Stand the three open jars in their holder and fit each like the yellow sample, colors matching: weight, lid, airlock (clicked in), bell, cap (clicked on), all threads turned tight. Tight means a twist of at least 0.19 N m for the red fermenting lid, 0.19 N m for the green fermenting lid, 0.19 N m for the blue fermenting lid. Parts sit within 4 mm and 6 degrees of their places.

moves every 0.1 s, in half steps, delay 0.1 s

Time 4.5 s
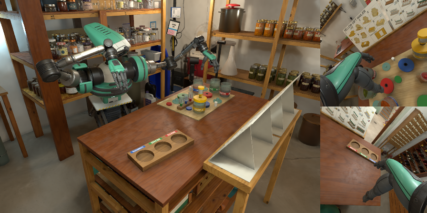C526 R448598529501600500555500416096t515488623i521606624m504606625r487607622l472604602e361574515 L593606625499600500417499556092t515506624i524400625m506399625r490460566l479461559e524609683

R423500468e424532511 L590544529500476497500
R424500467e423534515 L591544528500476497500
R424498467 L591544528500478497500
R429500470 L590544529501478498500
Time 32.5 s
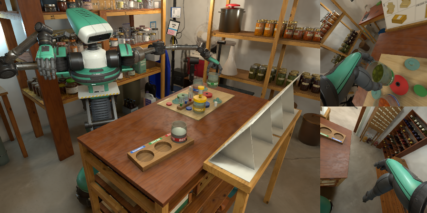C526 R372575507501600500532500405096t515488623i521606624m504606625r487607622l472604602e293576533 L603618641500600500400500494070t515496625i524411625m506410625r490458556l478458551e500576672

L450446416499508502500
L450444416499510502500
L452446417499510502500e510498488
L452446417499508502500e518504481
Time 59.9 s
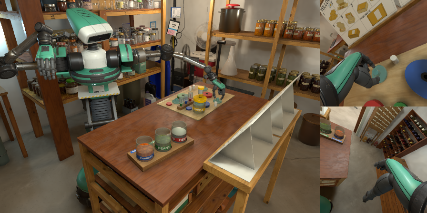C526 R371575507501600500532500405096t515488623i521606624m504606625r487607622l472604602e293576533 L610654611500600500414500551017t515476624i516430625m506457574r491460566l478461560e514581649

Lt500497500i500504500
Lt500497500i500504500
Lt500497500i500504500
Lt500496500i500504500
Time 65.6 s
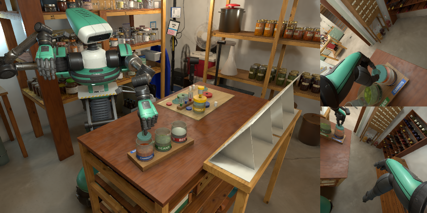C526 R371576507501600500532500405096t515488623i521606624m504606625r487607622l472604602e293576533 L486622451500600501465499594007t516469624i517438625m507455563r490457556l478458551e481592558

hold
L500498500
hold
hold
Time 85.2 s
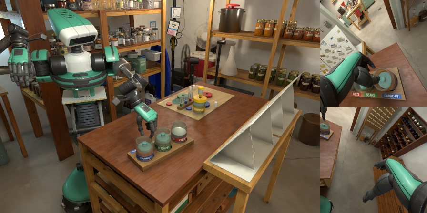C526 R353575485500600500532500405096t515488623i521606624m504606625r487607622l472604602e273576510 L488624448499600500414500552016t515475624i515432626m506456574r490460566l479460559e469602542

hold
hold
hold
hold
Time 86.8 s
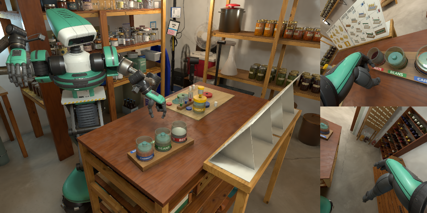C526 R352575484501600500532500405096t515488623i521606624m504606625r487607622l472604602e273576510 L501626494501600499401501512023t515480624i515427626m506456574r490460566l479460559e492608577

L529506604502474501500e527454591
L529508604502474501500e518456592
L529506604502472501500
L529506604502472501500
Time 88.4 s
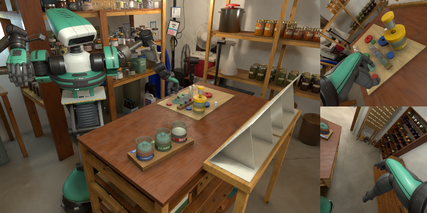C526 R352575484501600500532500405096t515488623i521606624m504606625r487607622l472604602e273576510 L526634584500600500423500436023t515480624i515427626m506456574r490460566l479460559e478553642

L528544590500478500500
L524542581501478498500
L518536561501484498500
L511526537500490500500
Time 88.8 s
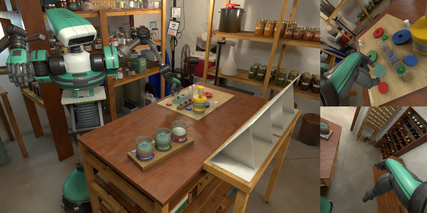C526 R352575484501600500532500405096t515488623i521606624m504606625r487607622l472604602e273576510 L532643604500600499435500424023t515480624i515427626m506456574r490460566l479460559e473551645

L505514517
L501504506
hold
hold
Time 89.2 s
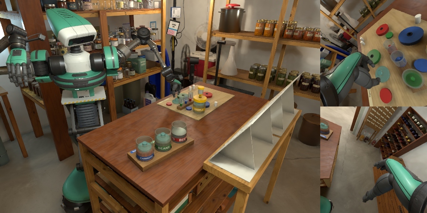C526 R352575484501600500532500405096t515488623i521606624m504606625r487607622l472604602e273576510 L533647609500600499439500421023t515480624i515427626m506456574r490460566l479460559e473551645

hold
hold
L500500497
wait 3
L503512500
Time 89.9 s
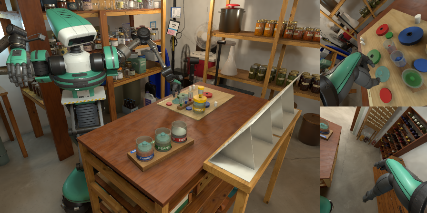C526 R352575484501600500532500405096t515488623i521606624m504606625r487607622l472604602e273576510 L533647609500600500439500421023t515480624i515427626m506456574r490460566l479460559e474551645

L506522499
L504526501
L502526501t500496500i500503500
L500520500t500494500i500505500
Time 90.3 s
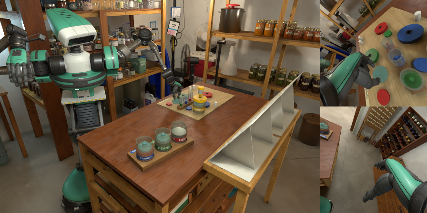C526 R352575484501600500532500405096t515488623i521606624m504606625r487607622l472604602e273576510 L534652609500600500439500421023t515480624i515427626m506456574r490460566l479460559e476553644

L500512500t500494500i500505500
L500506500t500495500i500506500
Lt500496500i500506500
Lt500496500i500506500
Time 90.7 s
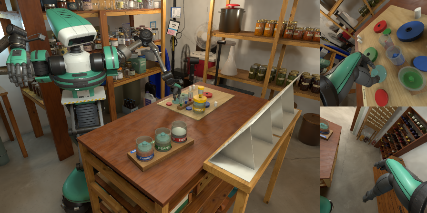C526 R352575484501600500532500405096t515488623i521606624m504606625r487607622l472604602e273576510 L534654609500600500439500421013t516473624i515433626m506456574r490460566l479460559e477554643

Lt499496500i500506500
Lt499496500i500504500
Lt500496499i501505499
Lt501490497i502511496m500500497r500500498l500500498
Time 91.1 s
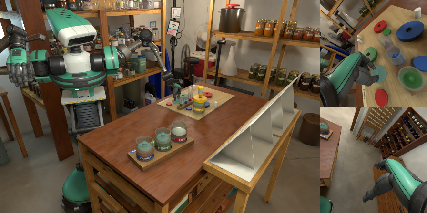C526 R352575484501600500532500405096t515488623i521606624m504606625r487607622l472604602e273576510 L534654609500600500439500421009t515471625i515437626m506456574r490460566l479460559e477554643

Lt502484494i503517493r500500497
Lt502483494m500500497l501500497
Lt502482494i502517494m500500497r500500497
Li502516495m500500497r500500497l501499498
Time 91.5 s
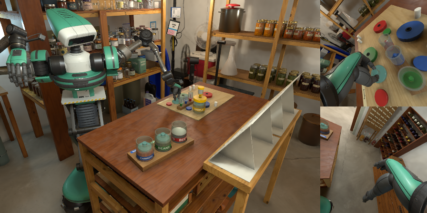C526 R352575484501600500532500405096t515488623i521606624m504606625r487607622l472604602e273576510 L534654609500600500439500421007t515470624i516439625m507456571r490460563l479460557e477554643

Lm500500497l500500498
Lm500500497r500500497l500500498
hold
L500496500i503517494m500500497r500499497l500499498
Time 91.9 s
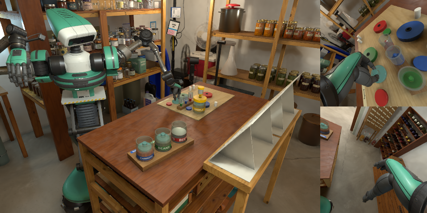C526 R352575484501600500532500405096t515488623i521606624m504606625r487607622l472604602e273576510 L534654609500600500439500421007t515470624i515439625m507456567r490460560l479460554e477554643

L500480500
L500460500m500500497r500499498l500499498
L499440494
L498424483502504501500e475486515
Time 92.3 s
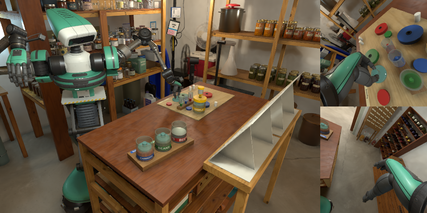C526 R352575484501600500532500405096t515488623i521606624m504606625r487607622l472604602e273576510 L534650609500600500439500421007t515470624i516439625m507456565r490459558l478459552e475552644

L497412475502506501500t503482495m500499499r500499499l500499499
L499408466500508500500
L498428442500516500500
L496456417500522500500
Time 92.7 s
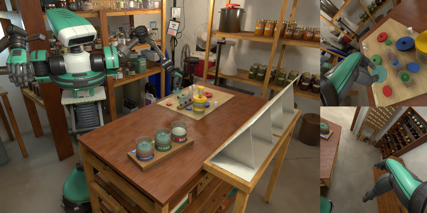C526 R352575484501600500532500405096t515488623i521606624m504606625r487607622l472604602e273576510 L534630602500600500434500424008t516469624i516438625m507455563r490458556l478458551e470549647

L494478400500526500500
L495488395500526500500
L495492395500526500500
L495492395500528500500
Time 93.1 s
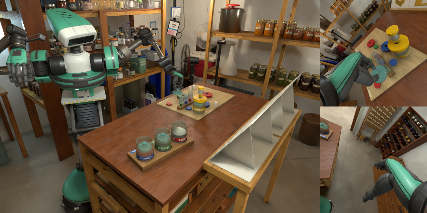C526 R352575484501600500532500405096t515488623i521606624m504606625r487607622l472604602e273576510 L533625583500600500423500437008t516469624i516438625m507455563r490458556l478458551e478552641

L493490394497528500500
L493490394497528500500
L495490395498528499500
L496490394500528500500
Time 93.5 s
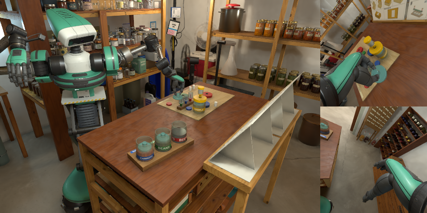C526 R352575484501600500532500405096t515488623i521606624m504606625r487607622l472604602e273576510 L531623557500600500410500456008t516469624i516438625m507455563r490458556l478458551e489561630

L496490394500528500500
L495492395498526499500
L495492395497526497500e519628410
L496490394498526499500e504604400
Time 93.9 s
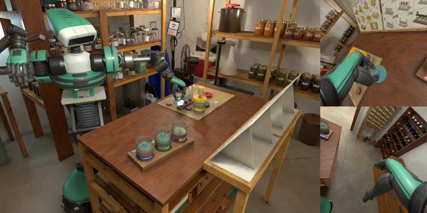C526 R352575484501600500532500405096t515488623i521606624m504606625r487607622l472604602e273576510 L531621534499600501403500476008t516469624i516438625m507455563r490458556l478458551e498583615

L495488393498528499500
L492490393498528499500
L492490393498528499500
L495492393498528499500
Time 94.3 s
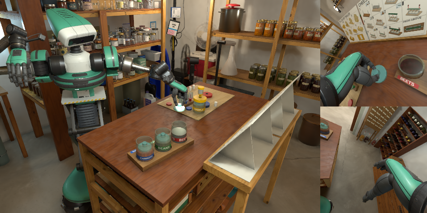C526 R352575484501600500532500405096t515488623i521606624m504606625r487607622l472604602e273576510 L529619511499600501400499496008t516469624i516438625m507455563r490458556l478458551e498600592

L496500397497526497500
L496510407497524497500
L497518431497518497500
L498520458497512497500
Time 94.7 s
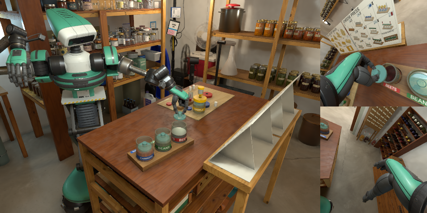C526 R352575484501600500532500405096t515488623i521606624m504606625r487607622l472604602e273576510 L528620490499600501401499515008t516469624i516438625m507455563r490458556l478458551e493603574

L500512482
L501502496498502499500
hold
hold
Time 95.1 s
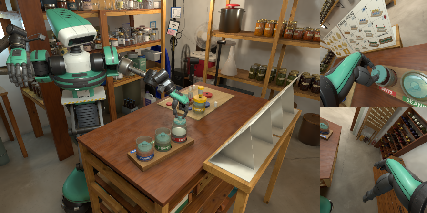C526 R352575484501600500532500405096t515488623i521606624m504606625r487607622l472604602e273576510 L528623486500600500402500518008t516469624i516438625m507455563r490458556l478458551e491604571

hold
hold
L497506503
L495514503
L496518502
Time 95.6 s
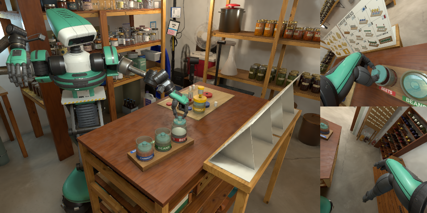C526 R352575484501600500532500405096t515488623i521606624m504606625r487607622l472604602e273576510 L528624486500600500402500518008t516469624i516438625m507455563r490458556l478458551e491604571

L499522502
L500532500
L500540500e502508510
L499540502
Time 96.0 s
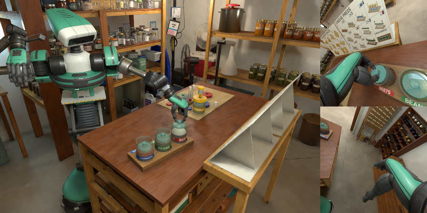C526 R352575484501600500532500405096t515488623i521606624m504606625r487607622l472604602e273576510 L528630486500600500402500518008t516469624i516438625m507455563r490458556l478458551e491606573

L499534502
L500522500
L500514500
L500506500
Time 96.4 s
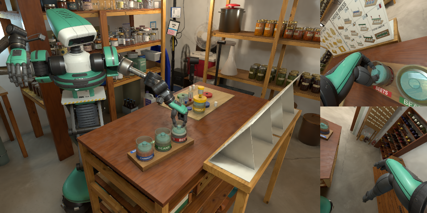C526 R352575484501600500532500405096t515488623i521606624m504606625r487607622l472604602e273576510 L528636486500600500402500518008t516469624i516438625m507455563r490458556l478458551e491608574

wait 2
Lt501491498i501509498
Lt500501500i500501500
Li500499500
Lt500501500i500499500
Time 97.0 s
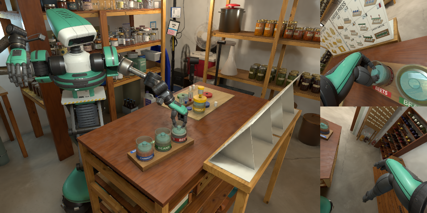C526 R352575484501600500532500405096t515488623i521606624m504606625r487607622l472604602e273576510 L528637486500600500402500518008t516470624i515438626m507455563r490458556l478458551e491608574

Lt500501500i500498500
Lt500502500i500497500
Lt500505499i500495499m500502503r500501504l500502503
Lt500503500m500501504l500501503
Li499495500m500501507r500503504l501502505
L500500500t499504501i499494501m499500506r500501505
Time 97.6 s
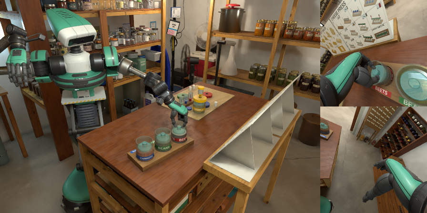C526 R352575484501600500532500405096t515488623i521606624m504606625r487607622l472604602e273576510 L528637486500600500402500518011t516472624i516436625m507456564r490459558l478459552e491608574

L500500500i499493501m499500503l500500503
Li499493501m500500502r500499503l500500503
Lt499505500i499493501m500500502r500500502l500500502
Li499493501r500500502
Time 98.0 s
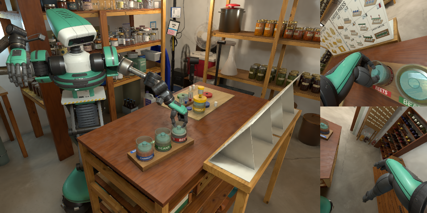C526 R351575484501600500532500405096t515488623i521606624m504606625r487607622l472604602e273576510 L527637486500600500402500518012t516473624i515434625m506457570r490460564l478460557e491608574

L502492501i499493501m500500502l500500501
L502474501t499505501m500500502
L507456511t498511501i499489500
L513446526500504500500t500511500i500490499l501501501
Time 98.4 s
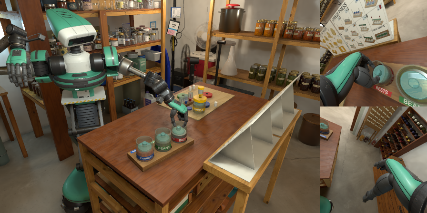C526 R352575484501600500532500405096t515488623i521606624m504606625r487607622l472604602e273576510 L528634486500600500402500518019t515476624i515428626m506457573r490460566l478460559e491607574

L524446550500508500500t500513499i500489499
L535458575500512500500t501514500i501487500
L543470589500514500500t500516500i500485500
L547476595500516500500t500517500i500484500
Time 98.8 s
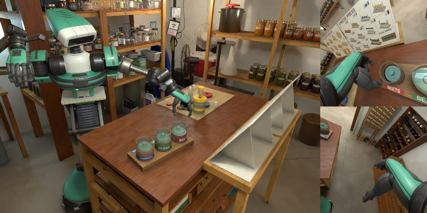C526 R351575484501600500532500405096t515488623i521606624m504606625r487607622l472604602e273576510 L532624496500600500403500524040t515491624i515415625m506457574r490460566l479461560e496603584

L547476595502516501500t500514499i500487499e516444611
L545476593502516501500e508418607
L544476592500516500500
L544476592500514500500
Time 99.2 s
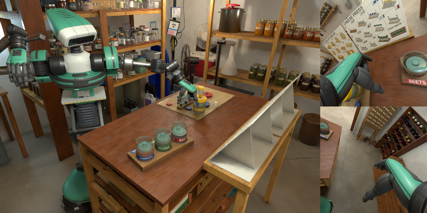C526 R352575484501600500532500405096t515488623i521606624m504606625r487607622l472604602e273576510 L543619517500600500406500535067t515509624i515397625m506457574r490460566l479461560e499591607

L544474592502514501500
L547476595502514501500
L548476596500514500500
L548476596499514502500
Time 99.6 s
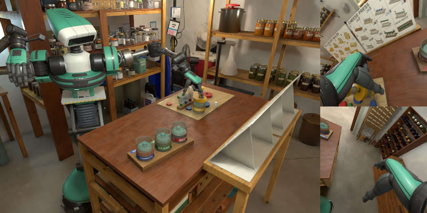C526 R351575484501600500532500405096t515488623i521606624m504606625r487607622l472604602e273576510 L551615535500600501410500544068t515510624i515397624m506457574r490460566l479461560e493567626

L548476596499514502500
L548476593500514500500
L548480593501516498500
L547486595501516498500
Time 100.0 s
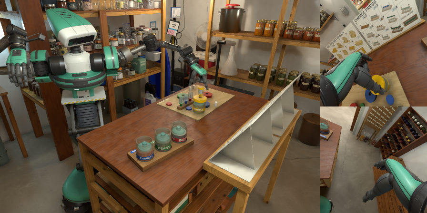C526 R352575484501600500532500405096t515488623i521606624m504606625r487607622l472604602e273576510 L563609559500600499416500555068t515510624i515397624m506457574r490460566l479461560e486561635

L547504592500514500500
L543528587502512501500
L534556572503512500500
L527580553501508498500
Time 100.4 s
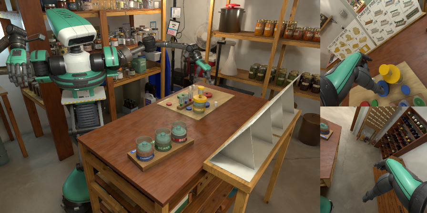C526 R351575484501600500532500405096t515488623i521606624m504606625r487607622l472604602e273576510 L573611579500600499423500564068t515510624i515397624m506457574r490460566l479461560e484564640

L521594540500506500500
L518598538500506500500
L517596537501506498500
L518592535501504498500
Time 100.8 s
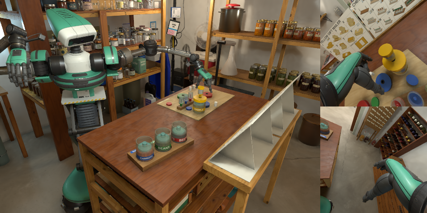C526 R352575484501600500532500405096t515488623i521606624m504606625r487607622l472604602e273576510 L578630589500600499427500568068t515510624i515397624m506457574r490460566l479461560e486571641

L514578530500504500500
L511558522
L506534515501502498500
L501512506
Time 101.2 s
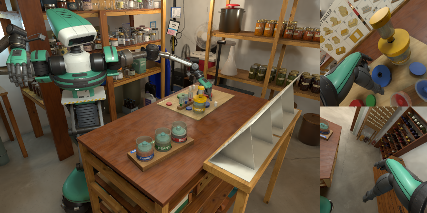C526 R352575484501600500532500405096t515488623i521606624m504606625r487607622l472604602e273576510 L580646595500600499429500571068t515510624i515397624m506457574r490460566l479461560e488578638

L499502502
hold
hold
Li501499500m500500501
Lt500501500i503499500m499499512
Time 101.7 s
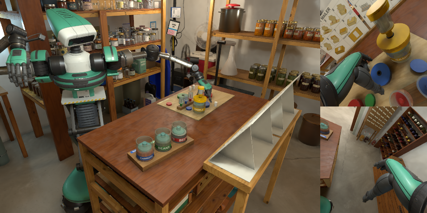C526 R352575484501600500532500405096t515488623i521606624m504606625r487607622l472604602e273576510 L581649596500600500430500571068t515510624i515396624m506457574r490460566l479461560e488579638

Li506498500m498486534
Lt500502499i507498500m499456547
Li506499500m501442537
Lm502452516
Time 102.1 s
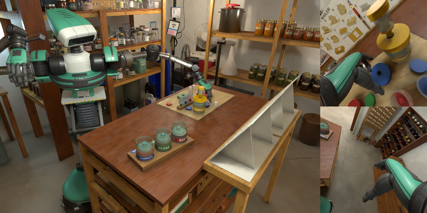C526 R352575484501600500532500405096t515488623i521606624m504606625r487607622l472604602e273576510 L581649596500600500430500571083t515511623i522395624m504431618r490460566l479461560e488579638

Lm502475502
hold
Lm500497500
hold
hold
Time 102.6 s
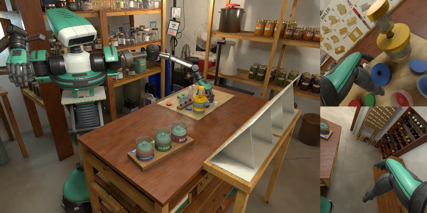C526 R352575484501600500532500405096t515488623i521606624m504606625r487607622l472604602e273576510 L581649596500600500430500571096t515512623i524395624m506394626r490460566l479461560e488579638

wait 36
L498514499t500498501i500501501m500502500
L500528497
L500532497
L500530500t500493501i500505501m500502500
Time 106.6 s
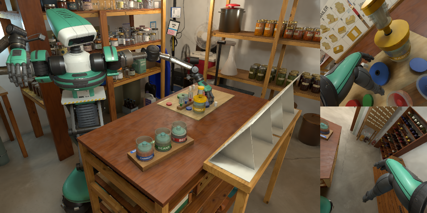C526 R352575484501600500532500405096t515488623i521606624m504606625r487607622l472604602e273576510 L581653595500600500430500571096t515511623i524396625m506395626r490460566l479461560e489580638

L500524500t500492501i500507501m500504500
L500516500i500507501m500504500
L499508502t500495500i500504500m500504500
Lt500496500i500504500m500505500
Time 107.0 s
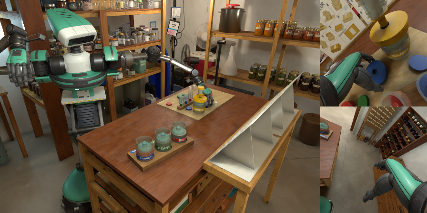C526 R352575484501600500532500405096t515488623i521606624m504606625r487607622l472604602e273576510 L581658595500600500430500571087t515503625i524403626m506399625r490460566l479461560e490581636

L500500500t500496500
Lt500501500i500499500m500505500
Lm500505500
Lm500500499
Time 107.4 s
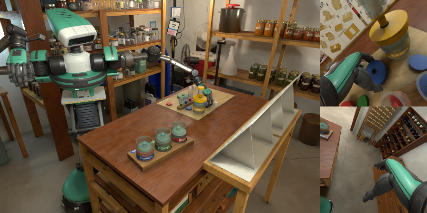C526 R352575484501600500532500405096t515488623i521606624m504606625r487607622l472604602e273576510 L581658596501600500430500571083t515502624i524404626m506404625r490460566l479461560e490582636

Lt501478501i499510501m500507500r500500499l500500499
Lt502458497i499520501m500516499r500500497l500500497
Lt503446490i498527500m499526497l501500497
Lt503449490i498527499m499527496r500500497
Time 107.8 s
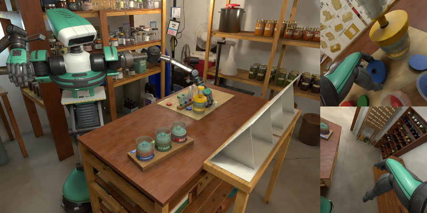C526 R352575484501600500532500405096t515488623i521606624m504606625r487607622l472604602e273576510 L581658595501600500430500571078t515498625i524405626m506405625r490460564l479461558e490582636

Li498528499m500528496r500500497l501499497
hold
Lr500500497l500500498
Lr500500497l500500498
L500496500
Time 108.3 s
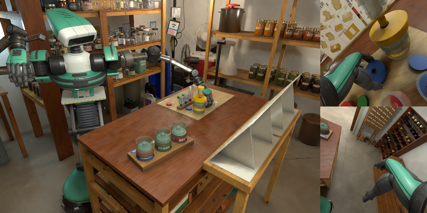C526 R352575484501600500532500405096t515488623i521606624m504606625r487607622l472604602e273576510 L581658595501600500430500571077t515497625i525406626m506405625r491460561l479460555e490582636

L500480500
L498460499r499499498l500499498
L495434496
L495414493
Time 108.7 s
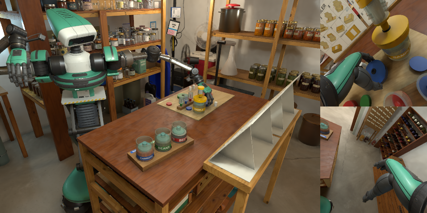C526 R352575484501600500532500405096t515488623i521606624m504606625r487607622l472604602e273576510 L581655595500600500430500571077t514497625i525406626m506405625r491460558l479460553e489580637

L495400491t504450489r500498499l500499499
L495394491499498502500
L493392489
L491394485500498500500
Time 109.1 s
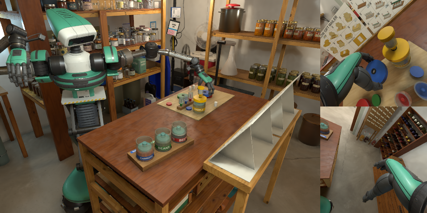C526 R352575484501600500532500405096t515488623i521606624m504606625r487607622l472604602e273576510 L580636594501600500429500571077t515497625i525406626m506405625r490459557l478459551e486574641

L488396480
L483404473500498500500
L468432451500494500500
L451466427499490502500
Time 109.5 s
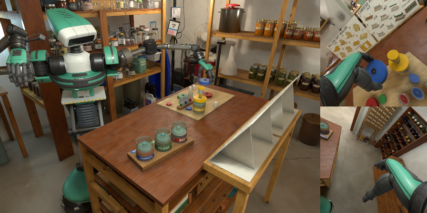C526 R352575484501600500532500405096t515488623i521606624m504606625r487607622l472604602e273576510 L577611590501600500428500569077t515497625i525406626m506405625r490458556l478459551e484568641

L441488414499488502500e486464501
L439498410500488500500
L439502410500488500500
L439502410499488502500
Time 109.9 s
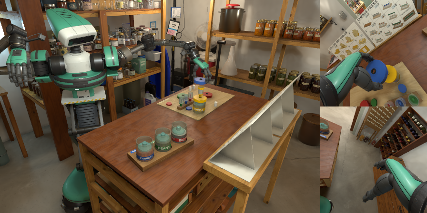C526 R352575484501600500532500405096t515488623i521606624m504606625r487607622l472604602e273576510 L567606575500600500423500564077t515497625i525406626m506405625r490458556l478459551e482561641

L438506411499488502500
L438510411499490502500
L440510412499490502500
L441510411499488502500
